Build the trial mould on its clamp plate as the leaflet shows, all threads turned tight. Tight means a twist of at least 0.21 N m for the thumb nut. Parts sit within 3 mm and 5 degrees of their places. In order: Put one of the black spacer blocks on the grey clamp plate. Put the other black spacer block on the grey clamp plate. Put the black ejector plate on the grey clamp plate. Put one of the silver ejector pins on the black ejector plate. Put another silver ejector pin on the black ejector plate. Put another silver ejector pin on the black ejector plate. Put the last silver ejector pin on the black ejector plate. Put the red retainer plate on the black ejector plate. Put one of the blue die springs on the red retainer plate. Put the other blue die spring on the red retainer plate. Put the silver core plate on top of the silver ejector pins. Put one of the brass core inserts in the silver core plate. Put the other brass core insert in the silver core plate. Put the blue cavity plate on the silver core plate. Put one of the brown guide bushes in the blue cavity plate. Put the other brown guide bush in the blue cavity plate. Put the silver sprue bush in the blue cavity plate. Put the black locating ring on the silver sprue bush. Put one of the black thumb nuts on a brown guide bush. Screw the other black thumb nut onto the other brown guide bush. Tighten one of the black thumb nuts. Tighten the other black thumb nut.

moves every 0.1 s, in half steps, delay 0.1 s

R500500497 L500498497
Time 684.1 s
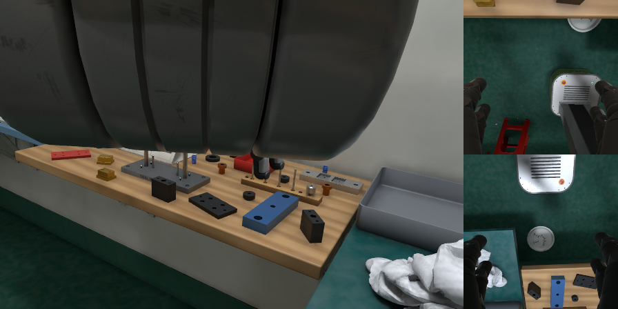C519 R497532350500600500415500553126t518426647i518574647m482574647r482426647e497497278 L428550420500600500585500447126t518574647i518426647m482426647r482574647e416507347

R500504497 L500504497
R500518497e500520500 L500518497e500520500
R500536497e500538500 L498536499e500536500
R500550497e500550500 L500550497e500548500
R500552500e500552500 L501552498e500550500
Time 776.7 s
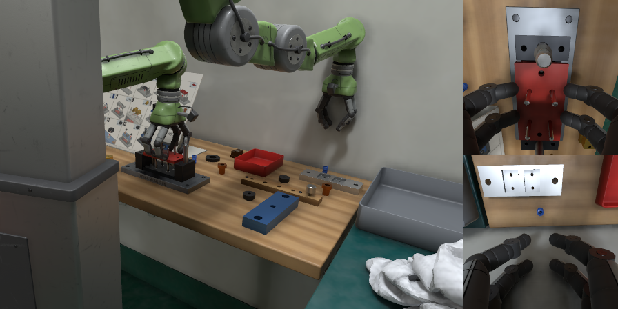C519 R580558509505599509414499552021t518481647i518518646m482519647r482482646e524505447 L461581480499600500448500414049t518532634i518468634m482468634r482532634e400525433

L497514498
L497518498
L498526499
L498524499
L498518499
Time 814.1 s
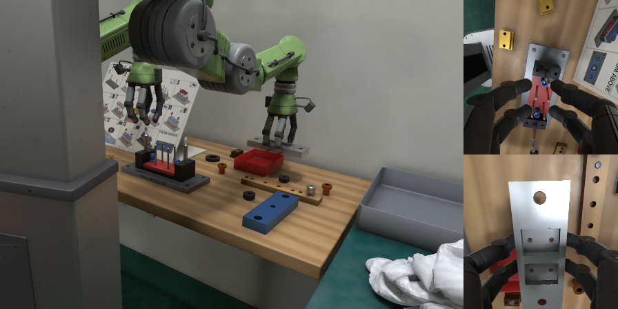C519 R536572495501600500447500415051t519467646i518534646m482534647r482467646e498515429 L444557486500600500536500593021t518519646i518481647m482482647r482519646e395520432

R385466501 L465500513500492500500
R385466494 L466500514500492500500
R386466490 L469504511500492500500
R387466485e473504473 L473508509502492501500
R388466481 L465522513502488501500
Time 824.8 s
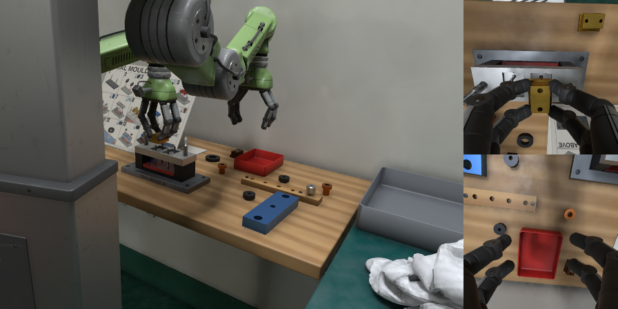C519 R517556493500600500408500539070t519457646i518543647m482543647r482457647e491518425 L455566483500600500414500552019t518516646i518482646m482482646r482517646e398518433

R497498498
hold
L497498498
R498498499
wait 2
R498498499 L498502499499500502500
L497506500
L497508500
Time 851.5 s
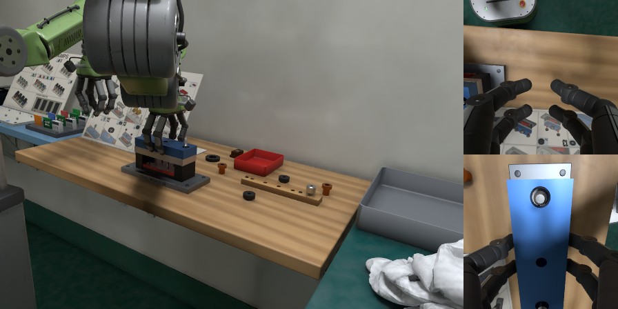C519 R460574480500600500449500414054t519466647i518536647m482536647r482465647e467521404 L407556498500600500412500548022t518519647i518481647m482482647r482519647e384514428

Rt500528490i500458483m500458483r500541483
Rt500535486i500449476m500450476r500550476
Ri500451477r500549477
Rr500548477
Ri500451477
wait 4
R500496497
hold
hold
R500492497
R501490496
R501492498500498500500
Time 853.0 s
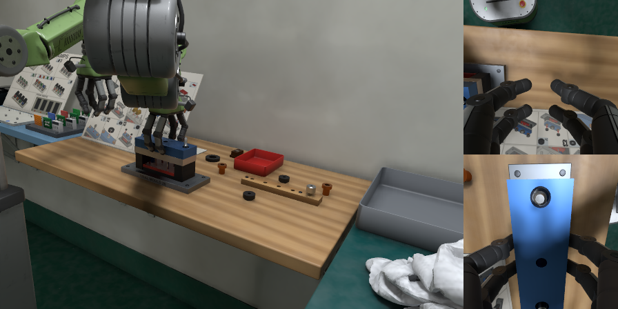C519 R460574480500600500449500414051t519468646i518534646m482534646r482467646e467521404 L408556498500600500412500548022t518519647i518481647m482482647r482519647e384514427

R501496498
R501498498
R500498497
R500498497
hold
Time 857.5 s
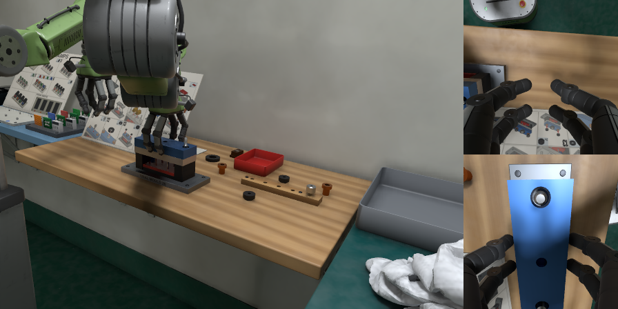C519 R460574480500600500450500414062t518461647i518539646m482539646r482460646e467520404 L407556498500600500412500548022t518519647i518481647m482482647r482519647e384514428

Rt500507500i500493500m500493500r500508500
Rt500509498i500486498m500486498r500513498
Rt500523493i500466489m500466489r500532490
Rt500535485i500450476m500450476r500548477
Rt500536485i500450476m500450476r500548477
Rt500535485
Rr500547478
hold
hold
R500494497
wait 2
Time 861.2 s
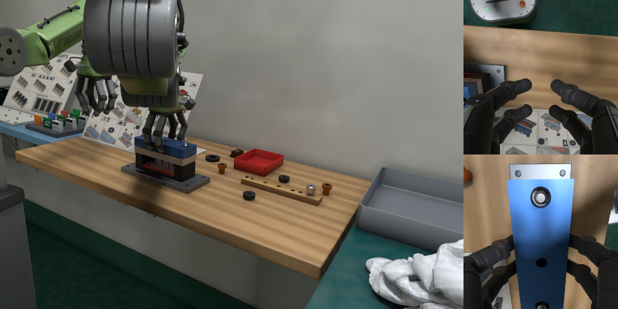C519 R460573480500600500450500414051t518468646i518535646m482534646r482467646e467520404 L407556498500600500412500548022t518519647i518481647m482482647r482519647e384514427

R500498500
R498498499
hold
hold
Rt500526491i500460485m500461485r500537486
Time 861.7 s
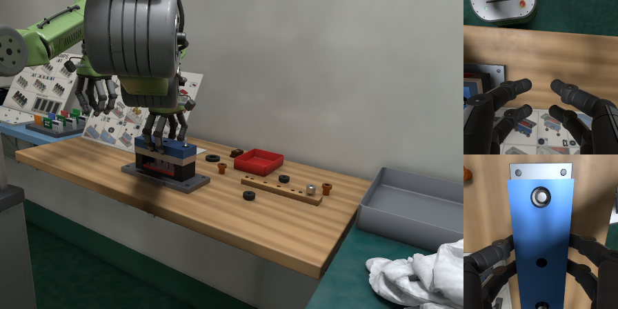C519 R460574481500600500450500414051t518467646i518535646m482534646r482467646e467520404 L407556498500600500412500548022t518519647i518481647m482482647r482519647e384514427

Rt500509498i500485497m500486497r500514497
Rt500499500i500501500m500501500r500500501
Rt500499500m500501500r500499500
Rt500499500i500502500m500501500r500499500
Rt500499500i500501500m500501500r500499500
Rt500495500i500505500m500504500r500495500
Rt500494500m500505500r500495500
Ri500503500m500503500
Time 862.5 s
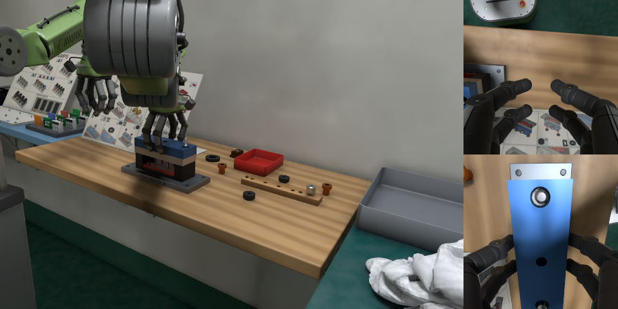C519 R460573481500600500450500414058t518464646i518538646m482538647r482463647e467520404 L407556498500600500412500548022t518519647i518481647m482482647r482519647e384514427

Rt500498500r500498500
Ri500499500
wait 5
R501500498
hold
hold
hold
Rt500506500i500494500m500494500r500506500
Rt500511500i500489500m500489500r500511500
Rt500512500i500488500m500488500r500512500
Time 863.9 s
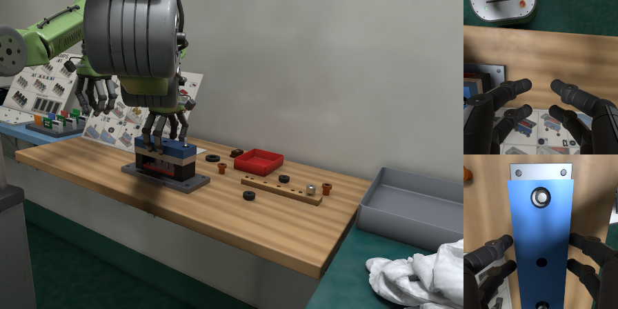C519 R460574481500600500450500414064t518460646i518540646m482540647r482460647e467520404 L407556498500600500412500548022t518519647i518481647m482482647r482519647e384514428

Rt500502500i500496500m500496500r500504500
Rt500514496i500476494m500477494r500523494
Rt500528490i500458483m500458483r500541483
Rt500535486i500449476m500450476r500549476
hold
Ri500451477r500548477
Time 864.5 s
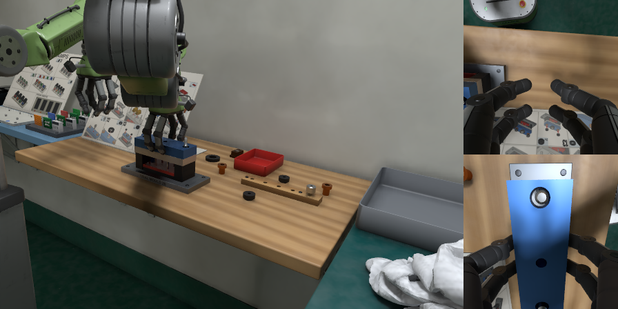C519 R460574481500600500450500414051t518467646i518534646m482534646r482467646e467520404 L407556498500600500412500548022t518519647i518481647m482482647r482519647e384514428

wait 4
R500496497
hold
hold
R501494496
R501492496502502501500
hold
hold
R500498497
hold
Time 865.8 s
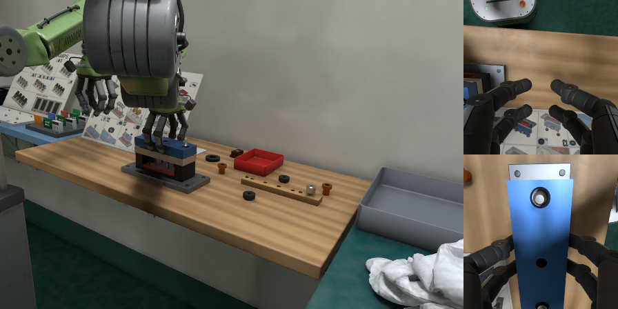C519 R460573480499600500449500414051t518467646i518534646m482534646r482467646e467521404 L407556498500600500412500548022t518519647i518481647m482482647r482519647e384514427

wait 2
Rt500518495i500472492m500473492r500526492
Rt500501500i500499500m500499500r500501500
R501496498500500500500t500499500i500501500m500501500r500499500
Rt500499500i500501500m500501500r500499500
Rt500499500i500501500m500501500r500499500
Rt500498500i500501500m500501500r500498500
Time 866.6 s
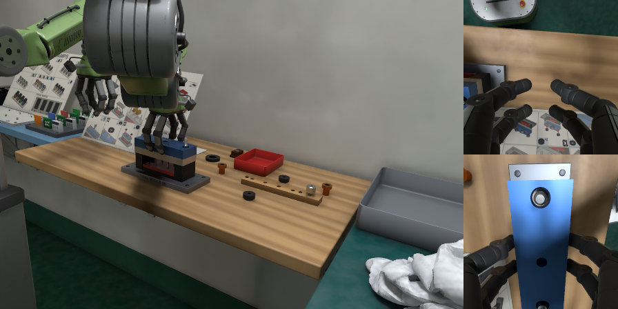C519 R460573480499600500449500414056t518465646i518537647m482537647r482465646e467520404 L407556498500600500412500548022t518519647i518481647m482482647r482519647e384514427

R500500497t500495500i500504500m500504500r500494500
Ri500504500m500504500r500495500
Ri500503500m500503500
Ri500501500m500501500r500499500
hold
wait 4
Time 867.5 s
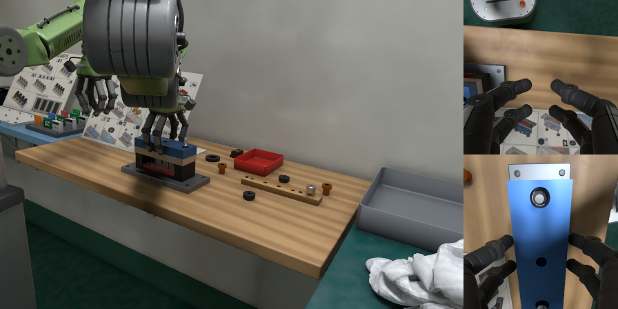C519 R460573480499600500449500414065t518460646i518541647m482541647r482460646e467521404 L407556498500600500412500548022t518519647i518481647m482482647r482519647e384514428

R500500497
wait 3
R501484498t501497500i500502500m500502500r500497500
R501466498
R501446498
R500438497r500499500
R500442497m500501500
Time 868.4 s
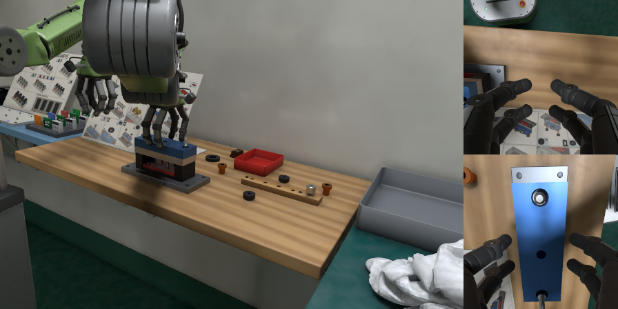C519 R460568480499600500449500414069t519457646i518542647m482542647r482457646e467518404 L407556498500600500412500548022t518519647i518481647m482482647r482519647e384514428

R500456497
R500476497
R501490498
hold
hold
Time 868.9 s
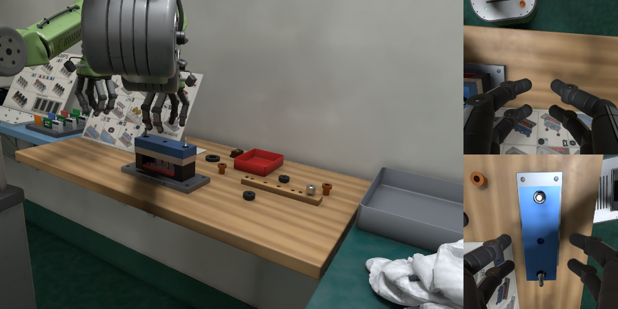C519 R460558480499600500449500414069t519457646i518542647m482543647r482457646e467514405 L407556498500600500412500548022t518519647i518481647m482482647r482519647e384514428

B500500499
B507504489
B520509472
B534514454
B540515446
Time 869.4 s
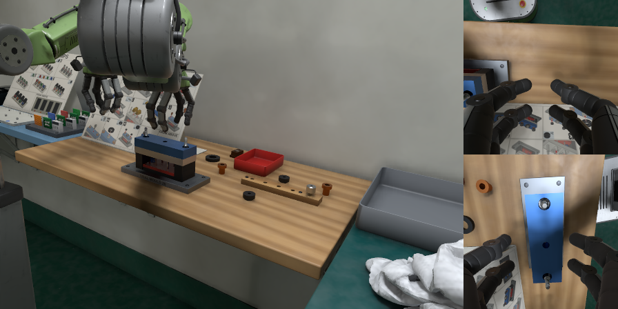C519 R465557481500600501445501417069t519457646i518542647m482543647r482457646e467514407 L413555502500600501415500552022t518519647i518481647m482482647r482519647e386514432

B537515450
B527511464
B513505483
hold
hold
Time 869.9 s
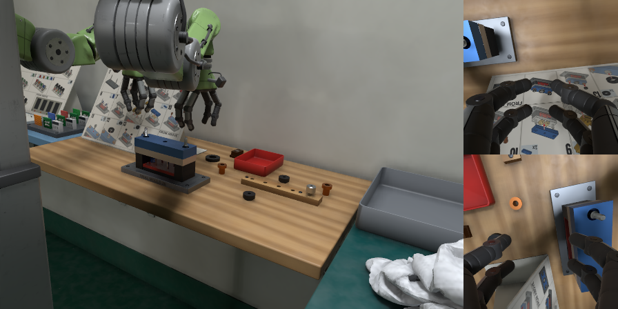C519 R480559493499600499435499424069t519457646i518542647m482543647r482457646e473514416 L431557520500600499422500563022t518519647i518481647m482482647r482519647e395514452

hold
hold
hold
hold
hold
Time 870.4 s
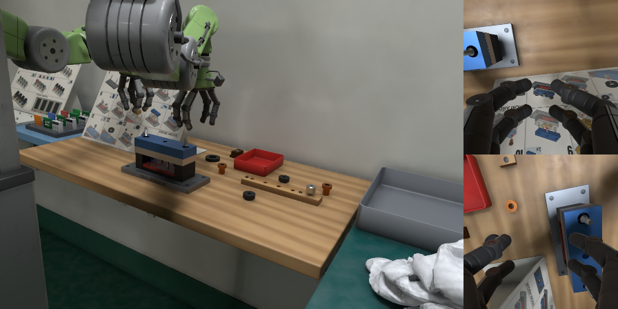C519 R479559491499600500435500424069t519457646i518542647m482543647r482457646e473514416 L430556517500600500422500562022t518519647i518481647m482482647r482519647e395514452

hold
hold
hold
R521504493t500506500i500494500m500494500r500506500
R545508492t500512500i500489500m500489500r500511500
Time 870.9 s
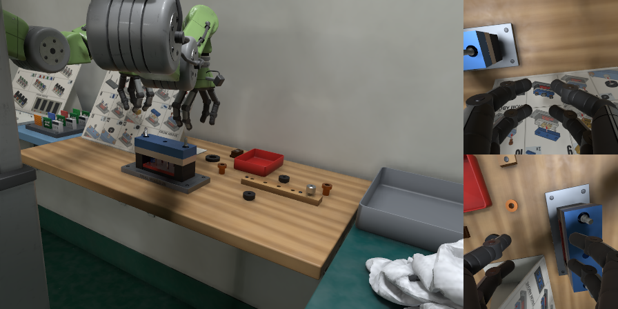C519 R479558490500600500435500424069t519457646i518542647m482543647r482457646e473514415 L430556517500600500422500562022t518519647i518481647m482482647r482519647e395514452

R569512483t500512500i500488500m500488500r500512500
R585514475500498500500t500512500i500488500m500488500r500512500
R596516471t500511500i500488500m500488500r500512500
R600516469t500511500i500488500m500488500r500512500
R602516471t500503500i500494499m500494499r500506499
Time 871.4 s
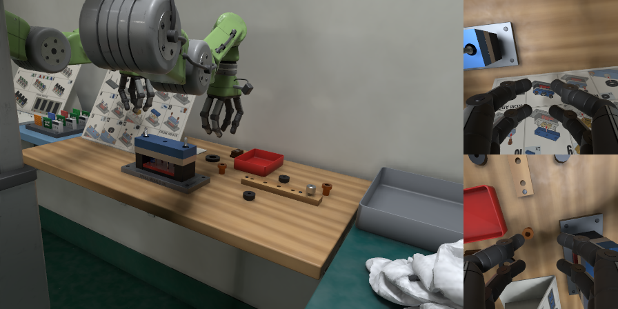C519 R499562485499600500436499424035t519475646i518526647m482526647r482474647e478515413 L431556517500600500422500562022t518519647i518481647m482482647r482519647e395514452

R601518472500498497500t500514495i500478492m500478492r500522492
R602518473t500502500i500497500m500497500r500503500
R601518472t500509497i500487496m500487496r500513496
R601516472501498498500t500495503i500508504m500508504r500493504
R602516471t500497502
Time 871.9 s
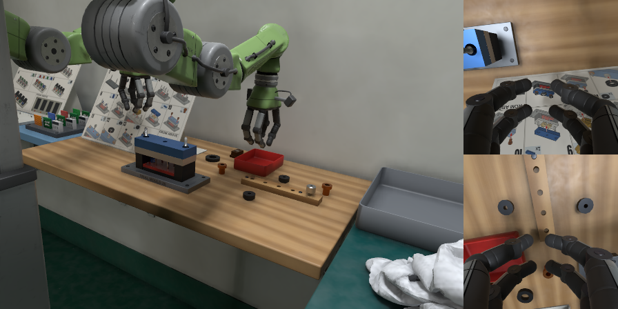C519 R526567479499600500436499423010t519485644i518511644m482512644r482488644e486515413 L431556517500600500422500562022t518519647i518481647m482482647r482519647e395514452

R602514471i500508503m500508503r500492503
R601516472
R601516472500498497500
R598518472
R595522473
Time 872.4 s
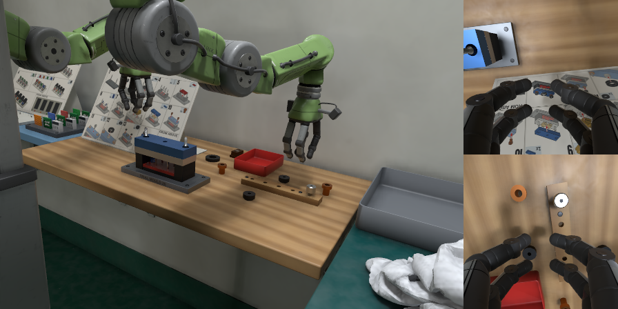C519 R552571472499600500437500422021t519481647i518519647m482519647r482481646e499514415 L431556517500600500422500562022t518519647i518481647m482482647r482519647e395514452

R588528475
R566534481
R539536490
R514524495
R501508498501500498500
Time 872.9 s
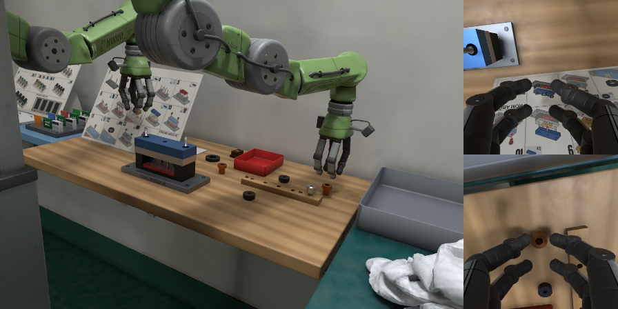C519 R570580467500600500438500422021t519481647i518519647m482519647r482481646e511512417 L431556517500600500422500562022t518519647i518481647m482482647r482519647e395514452

hold
hold
hold
hold
R500498500
R499498502
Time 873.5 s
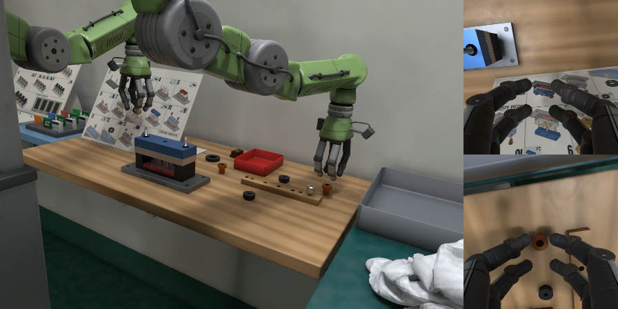C519 R570580467500600500438500422021t519481647i518519647m482519647r482481646e511513417 L431556517500600500422500562022t518519647i518481647m482482647r482519647e395514452

hold
R497498500
hold
hold
R496516499500498500500
R496534499
